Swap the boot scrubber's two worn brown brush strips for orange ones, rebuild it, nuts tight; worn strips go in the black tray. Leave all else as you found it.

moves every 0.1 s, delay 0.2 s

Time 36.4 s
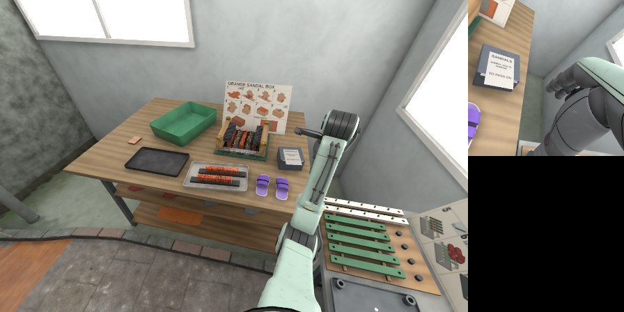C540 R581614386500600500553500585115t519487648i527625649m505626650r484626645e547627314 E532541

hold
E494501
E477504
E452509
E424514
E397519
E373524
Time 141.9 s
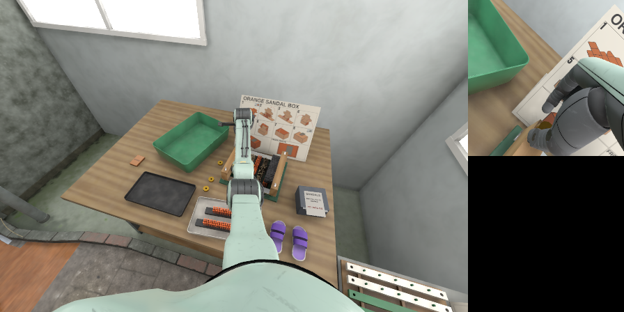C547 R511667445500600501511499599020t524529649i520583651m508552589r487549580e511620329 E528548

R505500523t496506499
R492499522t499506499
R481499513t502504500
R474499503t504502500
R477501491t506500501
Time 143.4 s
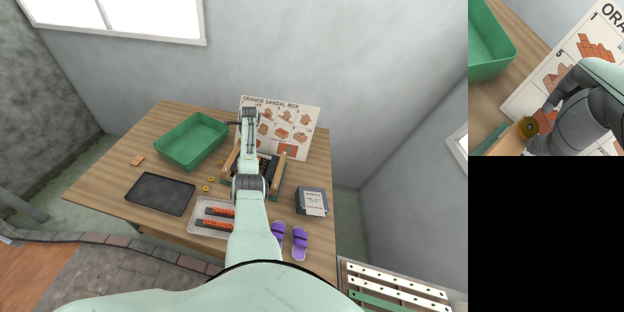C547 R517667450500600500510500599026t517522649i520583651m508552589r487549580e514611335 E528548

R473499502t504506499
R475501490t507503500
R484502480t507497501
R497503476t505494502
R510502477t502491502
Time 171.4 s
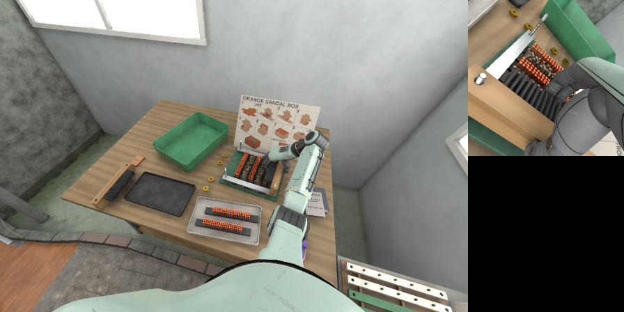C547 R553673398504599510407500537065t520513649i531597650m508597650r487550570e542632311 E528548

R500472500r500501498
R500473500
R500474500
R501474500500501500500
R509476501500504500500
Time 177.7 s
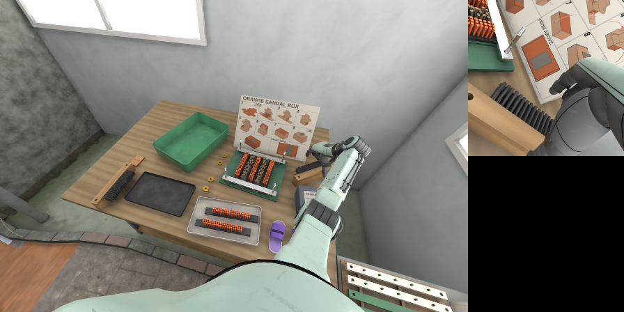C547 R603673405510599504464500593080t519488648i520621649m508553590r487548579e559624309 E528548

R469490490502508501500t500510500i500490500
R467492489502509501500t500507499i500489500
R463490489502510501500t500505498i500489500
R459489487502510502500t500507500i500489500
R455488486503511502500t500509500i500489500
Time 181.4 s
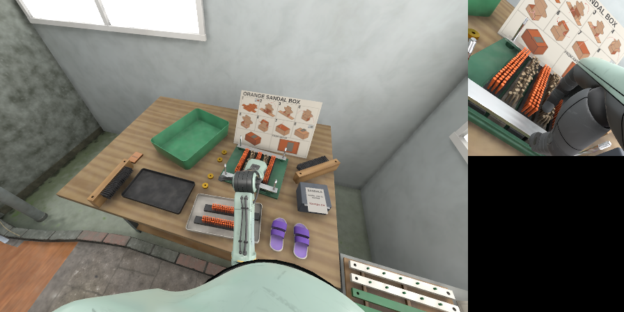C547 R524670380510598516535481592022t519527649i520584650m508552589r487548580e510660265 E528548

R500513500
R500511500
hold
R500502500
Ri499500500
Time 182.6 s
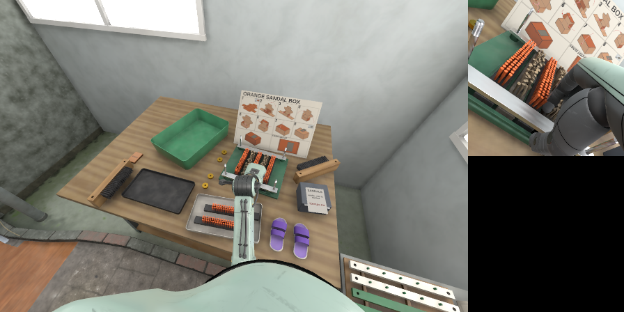C547 R524678380510598516536481591022t519527649i520585650m508552589r487548580e510661262 E528548

hold
R499505500
hold
R500505500499499500500t500503500i500498500
Rt500506500i501495500
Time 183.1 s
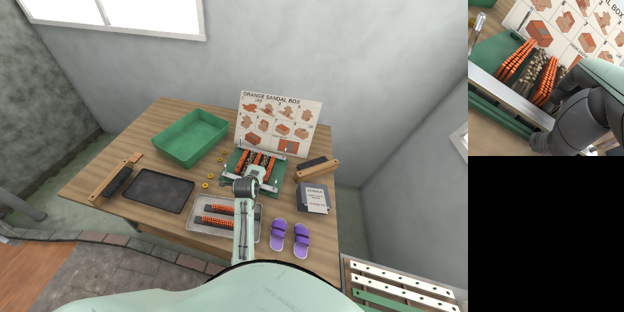C547 R524679381510598518536480591022t519527649i520585650m508552589r487548580e510661261 E528548

hold
Rt500505500i501495500
R499505500t500499500i501494500
hold
Ri501493500
Ri501492500
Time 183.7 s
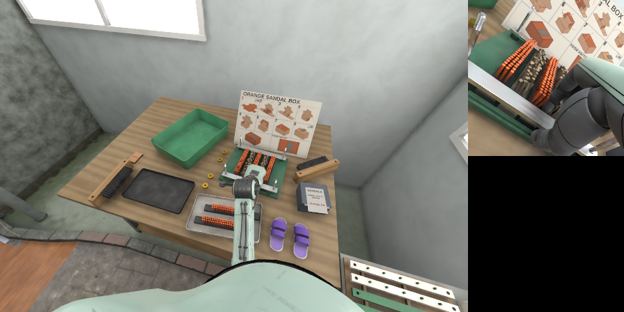C547 R524679381510598518536479591019t519531649i520584651m508552589r487548580e510661261 E528548

hold
Ri501490499
Ri501489499
hold
Ri502488499
Ri502487499
Ri502486498
Ri502485498
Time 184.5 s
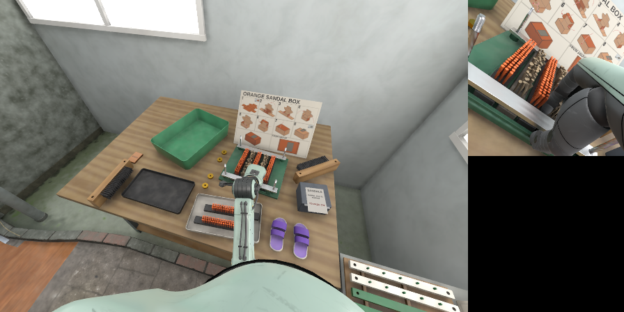C547 R524679381510598519536479591018t519530649i520581652m508552589r487548580e510661261 E528548

Ri502484498
Ri502484498
Rt500502500i502483498
Rt501509498i503481495m500500499r500500499
Rt501517496i504473492m500500497r500500496
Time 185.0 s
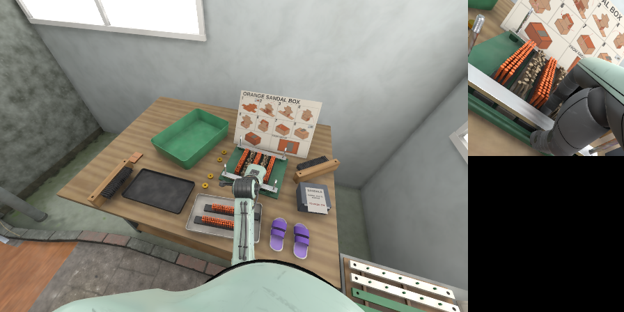C547 R524679381510598519536479591016t519530649i520579653m508552589r487548580e510661261 E528548

Rt502524493i506467488m500500496
Rt502525493i506467487m500500496r500500496
Rm500500496r500500497
Rt502523493m500500496r500500497
Rm500500496r500500497
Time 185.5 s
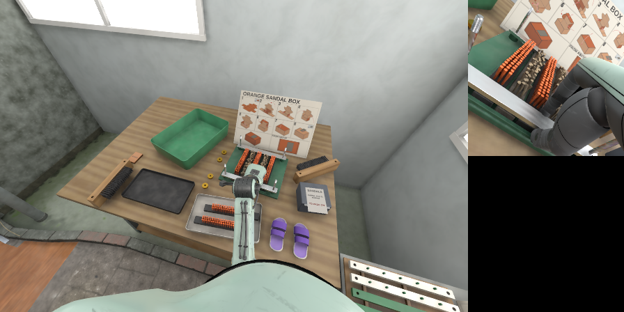C547 R524679381510598519536479591010t520534649i520574653m508552585r487548576e510661261 E528548

Rm500500496r500501497
R499507499498500502500
R500503499498499506500m500500497r500501497
R502499500498498511500m500501497r500501497
R503495501499498513500
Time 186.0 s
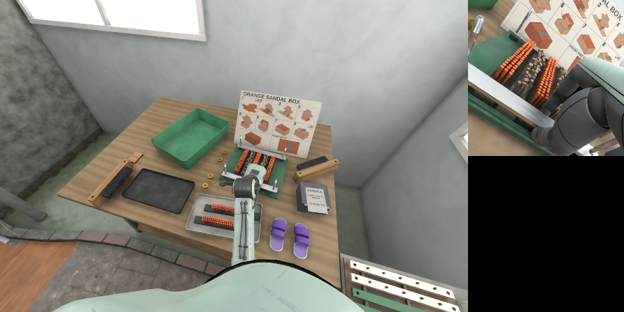C547 R524679381508598518536480591009t520536648i520574653m508553579r487549571e510661262 E528548

R503491501500498513500
R503487500500498512500m500501499r500502499
R503484500500498509500
R502484500501499506500
R502485499502499504500
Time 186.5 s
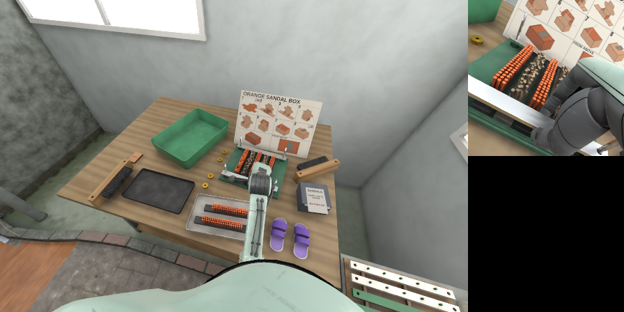C547 R525674381486597517537489592010t520534649i521572652m508554576r487551568e513660266 E528548

R501490499501499502500
hold
hold
hold
R500494500500499502500
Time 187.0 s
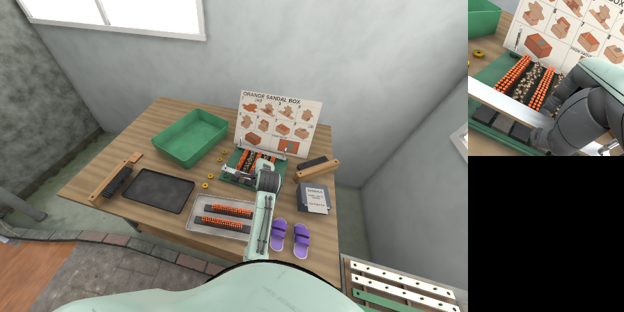C547 R526670381481596519536489593011t520533649i521572652m508555576r487552568e514660267 E528548

R500488499501499503500
R501486499502499503500
R501488499501499503500
R500493499i505470489
hold
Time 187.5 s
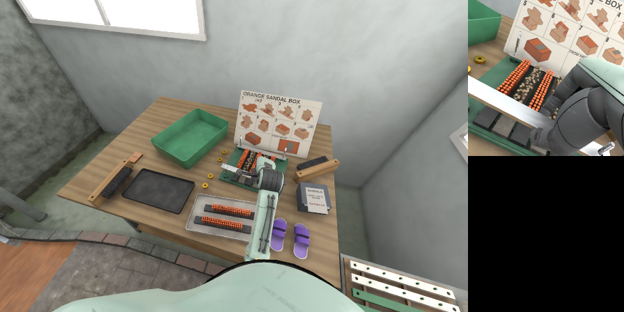C547 R526665381477595520535489593011t520533649i521572652m508555576r487552568e515659269 E528548

R499499500
hold
hold
hold
R500498499
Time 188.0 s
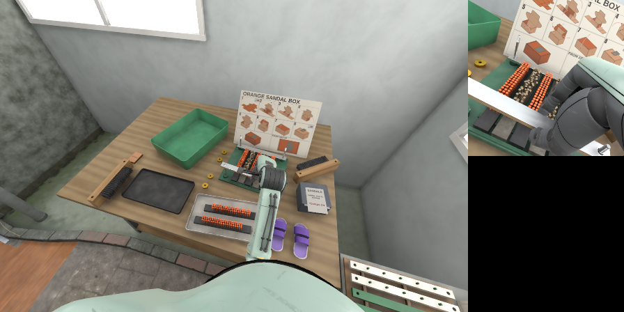C547 R526664381476595520536490593011t522533649i524572653m508555576r487552568e515659269 E528548

R500493499
R500488499501499501500
R500491499
R500497499500499500500
R500499500
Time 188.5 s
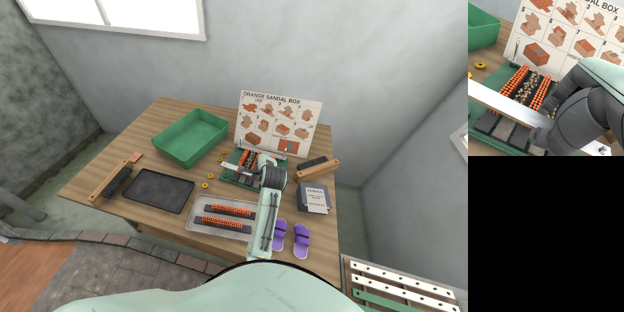C547 R526661381476595520536489593011t522533649i525572653m508555576r487552568e516659270 E528548

hold
hold
R500500499
R499499499
R499495499500499501500t501525492
R500491500
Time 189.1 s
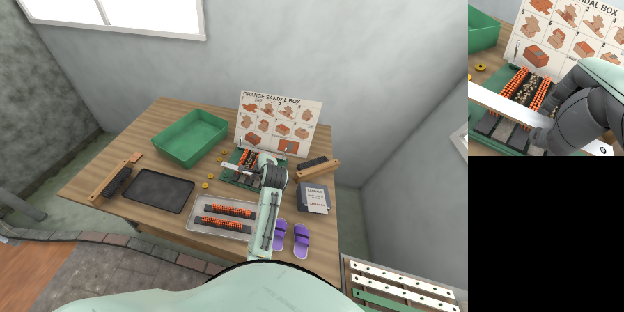C547 R526661381476595520535489593011t522533649i525572653m508555576r487552568e516659271 E528548

R500489499501499501500
R500489499501499501500
R500493500500499501500
hold
hold
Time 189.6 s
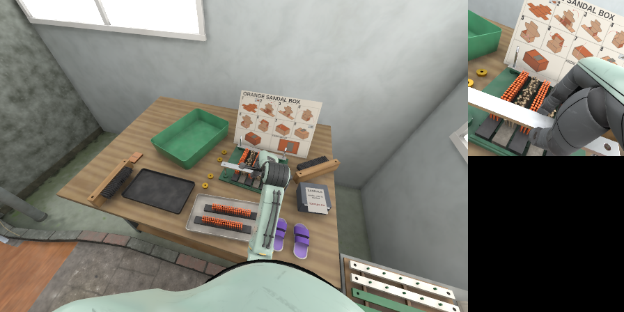C547 R526656381475595520535489593011t522533649i525572653m508555576r487552568e517658273 E528548

hold
R500499499
hold
hold
R500499499
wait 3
R500499499500502501500t503533488i503463483
R500499499501504501500t503535487i503462482
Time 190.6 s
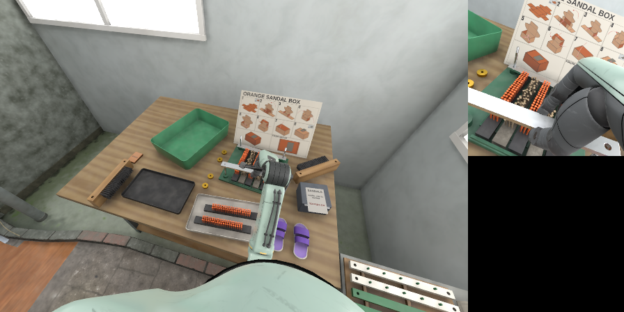C547 R526656381474594520535490593011t522533649i525572653m508555576r487552568e517658273 E528548

R501496499502502504500i504462482
R503494499502499506500
R503496499502498505500
R501499500501499502500
hold
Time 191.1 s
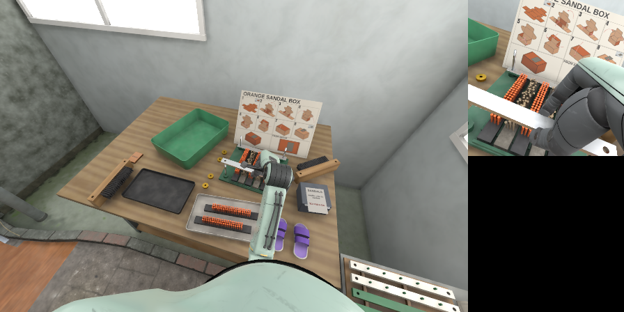C547 R526655381470593523538490592011t521532649i522570652m508555576r487552568e517658272 E528548

hold
hold
R500499500
hold
hold
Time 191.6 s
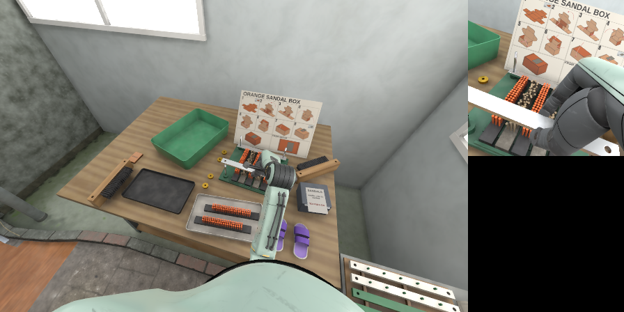C547 R526654381468592523537489592011t521532649i521570652m508555576r487552568e517658272 E528548

R500500501
hold
Rt505536487i507464484
R500499499
R499494500
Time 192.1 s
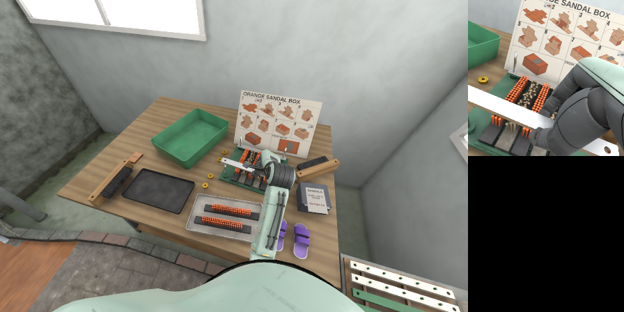C547 R526654381468592523537489592011t521532649i521570652m508555576r487552568e517658272 E528548

R499487500
R493485506500493498500
R482489515501482496500
R474493522502473495500
R470496525502469494500
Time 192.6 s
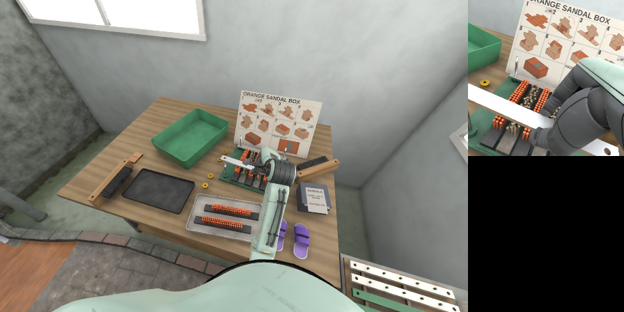C547 R523650383468593521529488595011t521532649i521570652m508555576r487552568e519656279 E528548

R468497527502468494500
R466497527503467494500
R466497527503467494500
R466497526502467494500
R467497526502467495500
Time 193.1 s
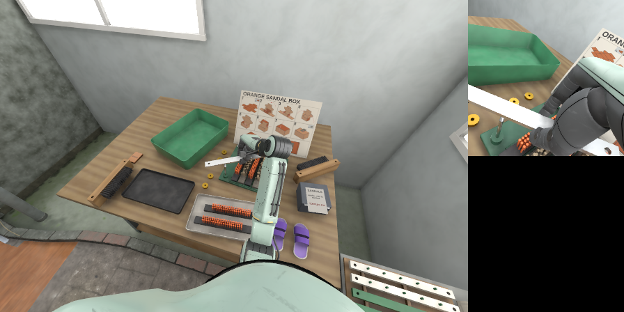C547 R508648395471595508475485596011t521532649i521570652m508555576r487552568e521649295 E528548

R468497525503469495500
R470499523503471495500
R473502520502474495500
R476505519502477496500
R479511516502480497500
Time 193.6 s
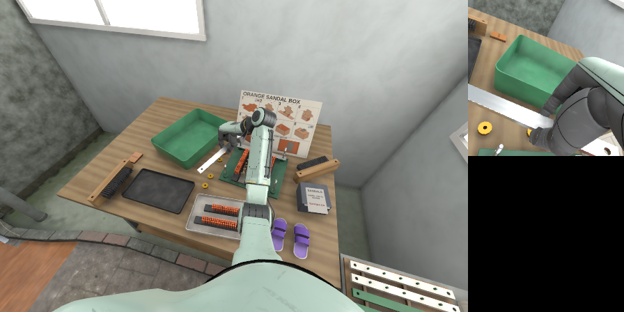C547 R490648408481598496424488563011t521532649i521570652m508555576r487552568e518632318 E528548

R483518513502483497500
R487524508502488497500
R493527505501494499500
R497525502501498500500
R500519501t503536487i507464484
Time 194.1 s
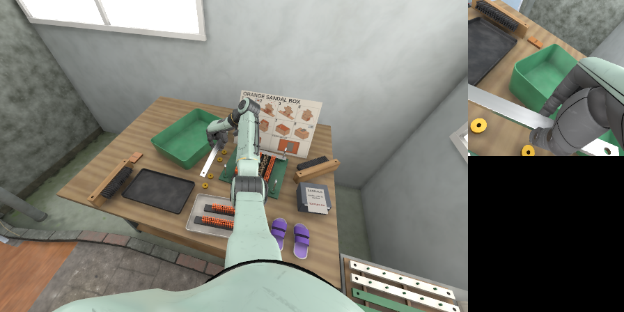C547 R480656416490599494406492532011t521532649i521570652m508555576r487552568e513618330 E528548

R500512500500500500500
hold
hold
hold
R501500499
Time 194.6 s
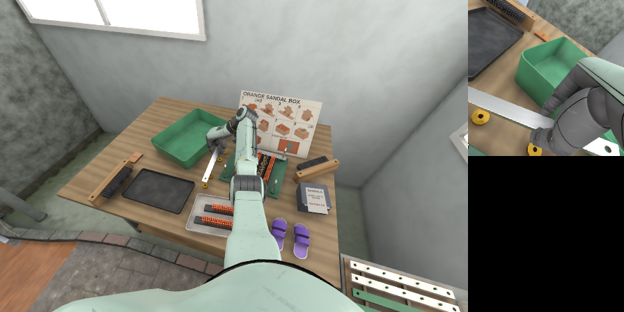C547 R479665417490599493405492530011t520533649i521571652m508555576r487552568e513618331 E528548

R500506498500501499500
R499512498500501498500
R499514498
R500513499499501499500
R501512500
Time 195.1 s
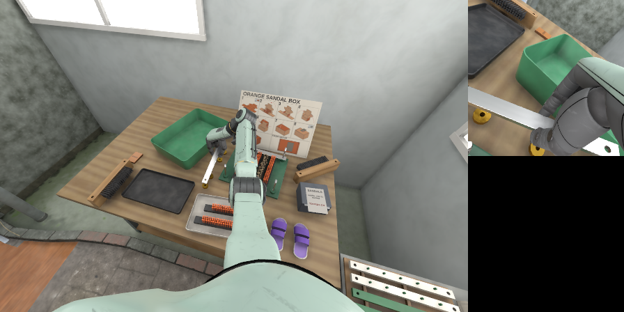C547 R479669416492599494405494531011t520533649i521571652m508555576r487552568e512620329 E528548

R501511502500500500500
R501511502
R501510502
R501510501
R500509501
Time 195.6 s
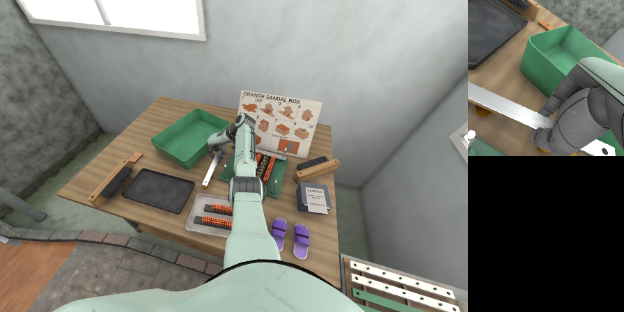C547 R479675416492599493405495531011t520533649i521571652m508555576r487552568e512619330 E528548

R500509501
R500509500
R501509500
R501509500
hold
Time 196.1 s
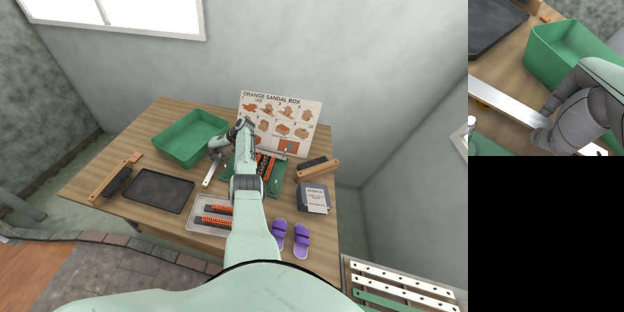C547 R479681417492599493405495531011t520533649i521570652m508555576r487552568e512617331 E528548

R500501500
hold
hold
Rt503528491i505473490
Rt501510498i501490498
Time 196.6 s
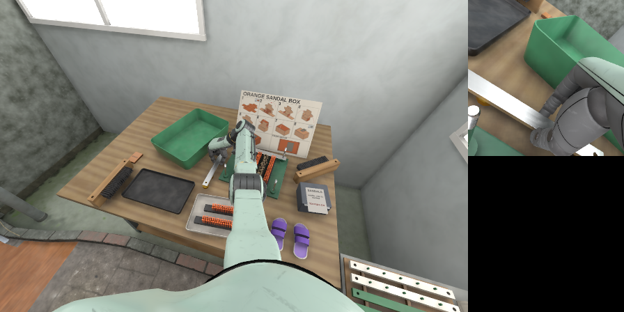C547 R480683417492599493405495531011t520532649i521570652m508555576r487552568e512617331 E528548

Rt500499500i499500500
R500500500i499500499
Rt501499500i500500499
Rt501501500i500502500
Rt500499499i499505499
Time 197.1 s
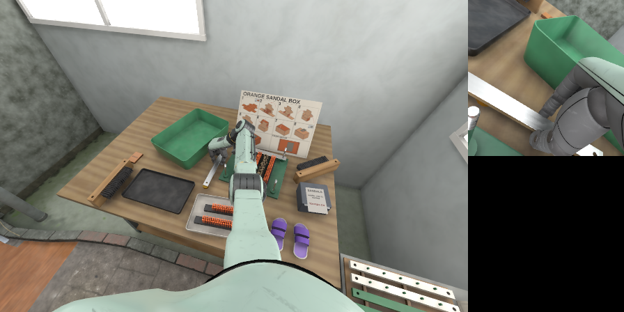C547 R480683417492599493405495531015t520529650i521570652m508555576r487552568e512617331 E528548

Rt500497499i499510498m500499504r500498503
Rt500495499i498517495m500498508r500499506
Rt500493500i499513498m500499505r500499506
Rt500497500i499506500m500499507r500499507
Rt500501500m500500506r500499505
Rm500500506r500498505
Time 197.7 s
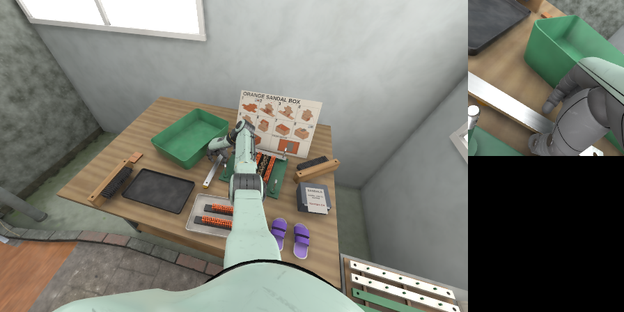C547 R480683417492599493405495531028t520523649i520586649m508553582r487551574e512617331 E528548

Rt500503500
Rt499503500i500499500m500500502
Rt499503500
Rt500503500
Rt500502500
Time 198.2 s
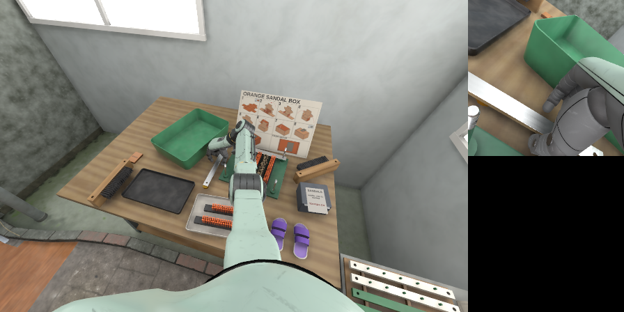C547 R480683417492599493405495531024t520525649i520585650m508553589r487548579e512617331 E528548

R500498500
R500487500
R500474500
R500462500
R500455500
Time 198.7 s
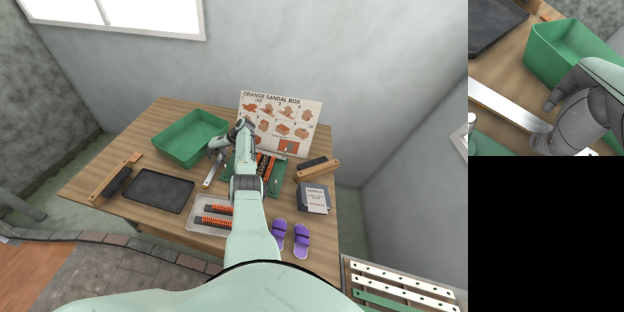C547 R480677417492599493405495531021t519528649i520584650m508552589r487548579e512618330 E528548

R500461500
R500473500
R499487500
hold
hold
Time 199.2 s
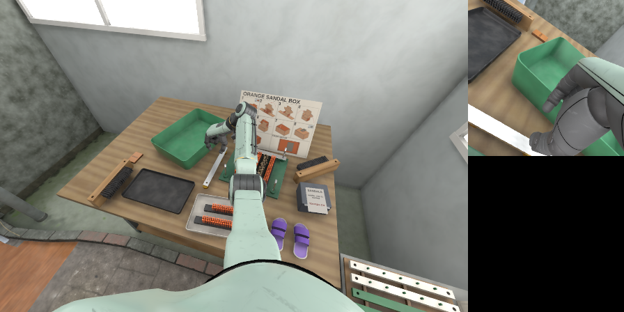C547 R479660417492600494405495531021t519528649i520584650m508552589r487548579e512617331 E528548

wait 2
Rt500496501i500505501
Rt500484502i499519502
Rt500469501i499532500
Rt500467499i500533498
Rt500473497i501523497
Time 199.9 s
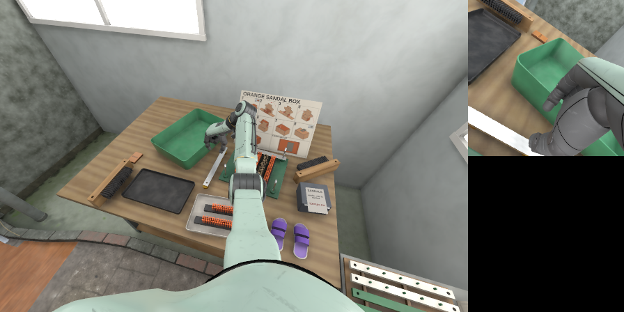C547 R479660417492599493405495531029t519524650i520591651m508552589r487548579e512617331 E528548

hold
hold
hold
hold
R503500499t500507501i499497501
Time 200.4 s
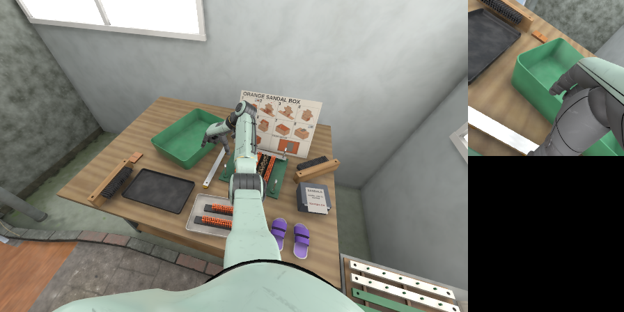C547 R479660417492599493405495531082t519487647i520624649m508552589r487548579e512617331 E528548

R505501499501500500500t500510501i499494501
R506501499501500499500t500513501i500491501
R508501498501500499500t500511500i500490500
R510502498502501499500t500511500i500495499
R511503497502501499500t500510500
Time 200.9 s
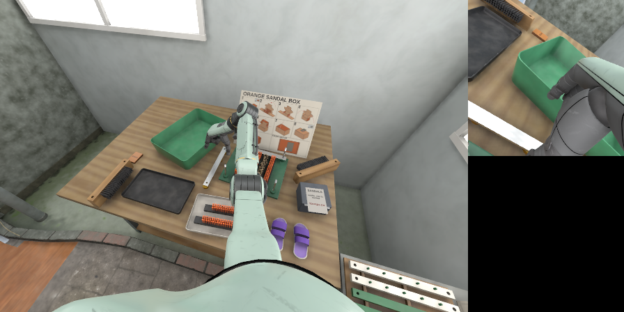C547 R482661417493600495405495531063t520501649i519612652m508552589r487548579e513618330 E528548

R513502497502500499500t500510496i500497499
R515503497502500499500t501511488i500493499
R516504498503501498500t501511484i500490496
R517504497503501498500i500490490
R517504496503501498500t501506490i501490485
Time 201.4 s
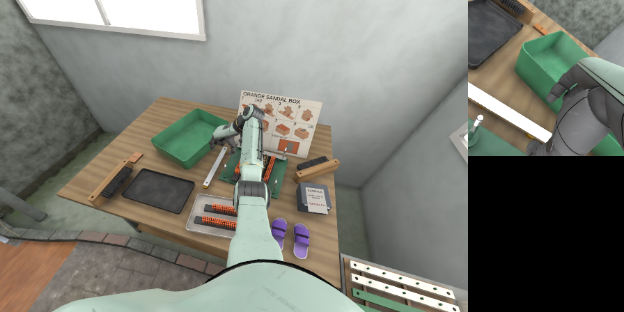C547 R490662416495600499406496532040t521518639i519602649m508552589r487548579e516622327 E528548

R518504497t501507495i502491484
R518504497502500499500t501509497i502491490
R517504497503501498500t501510499i502491496
R517504496503501498500t500506499i501490499
R517503496503501498500i501489500
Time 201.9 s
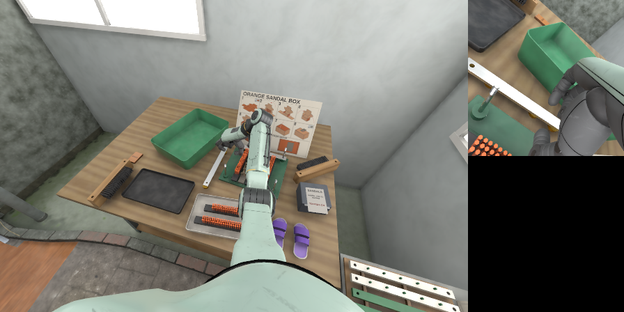C547 R500665414498600505406497534021t522529629i522586631m508552589r487548579e520627323 E528548

R518504497503501498500t500502500i501495500
R518504497503500498500t500504500i500496500
R517504497503500499500t501500499i501496498m500500499r500500499
R517504497503501499500t500497500i500499500m499500500r500500501
R518504497502501498500t500499500
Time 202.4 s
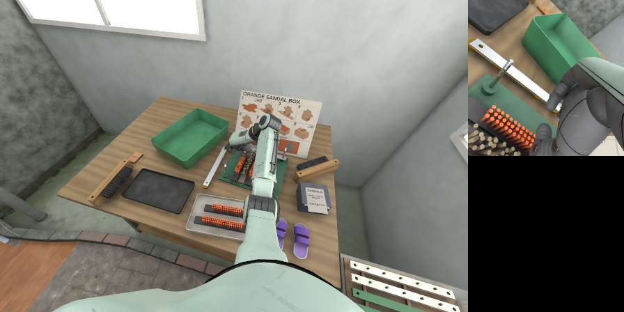C547 R510667413501599511406497534010t522535628i523576631m508552589r487548579e524631319 E528548

R516503497502501498500i500499500r500500501
R515503497502501498500t501509497i502492496m500500498r500500497
R513504497502500499500t500501500i500501500m501500500r500500499
R511503498502500499500t500501500i500501500m500500501
R509502498t500499502i499505502r500500502
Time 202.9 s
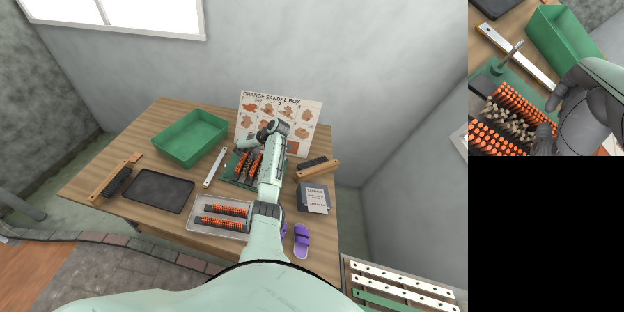C547 R518669411504599515407499536006t523537627i525572629m508552588r487548579e526633316 E528548

R506503499501501499500t500500501
R504504499
R502504499
R500503500
hold
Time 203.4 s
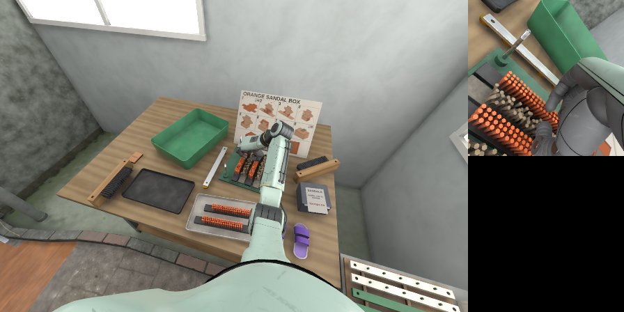C547 R522670411505598517407499537008t522537629i524576630m508552590r487548580e528634314 E528548

hold
R500500500
hold
R500501500
R500507500
R500514500500499501500
R500515500
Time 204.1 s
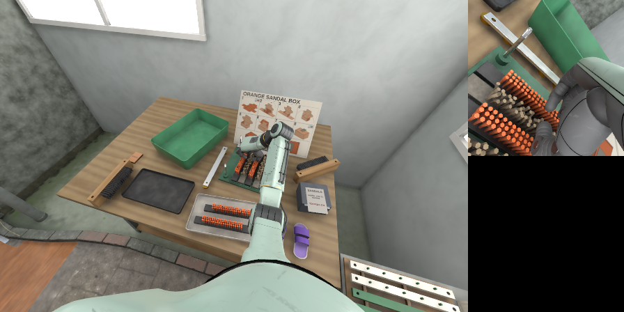C547 R522672411505598517407499537008t522537629i524576630m508552590r487548580e527634314 E528548

R501512500
R501507500
hold
R500504500
Ri499500501
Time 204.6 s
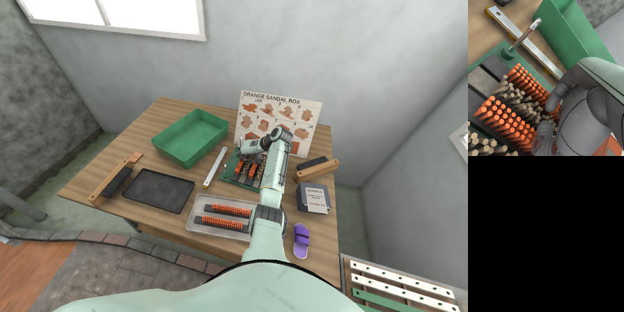C547 R522677411504598517407498536007t522538628i524576630m508552590r487548580e528635314 E528548

Rt500500501i499499501
Rt500503501i500496501
Ri500496500
Rt500503501i500495500
Rt501501499i501497498m500500499r500500499
Rt501506497i501493496m500500497r500500497
Rt501511494i502488493m500500496r500500496
Rm500500496
Rt502513495i503487494m500500496r500500496
